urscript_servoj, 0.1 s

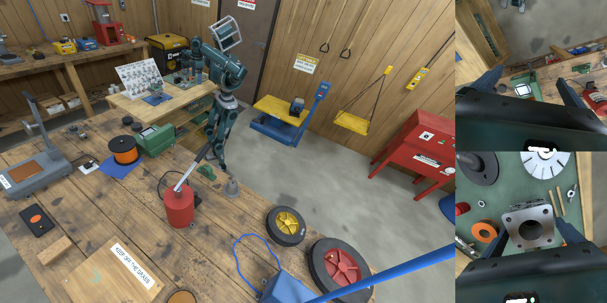R joints -36 73 39 43 -102 81 -77, 157 -790 927, -2 -2 -100, 35 -94 1, 96. L joints 151 56 -118 87 -59 115 -150, 390 357 1351, 0 0 -100, 0 100 0, 110. Torso joints 487. Base. Camera 767 1512 1887, -37 -62 -69, -90 41 12
servoj([-0.6222, 1.2660, 0.6727, 0.7471, -1.7828, 1.4062, -1.3442]) # right
rq_move(32) # right
servoj([2.6328, 0.9791, -2.0664, 1.5264, -1.0257, 2.0071, -2.6140]) # left
rq_move(0) # left
set_torso([0.487])
set_base([0.000, 0.000, 0.0000])

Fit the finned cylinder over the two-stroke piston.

servoj([-0.6174, 1.2682, 0.6672, 0.7417, -1.7810, 1.4056, -1.3429]) # right
set_base([0.000, 0.000, 0.0003])
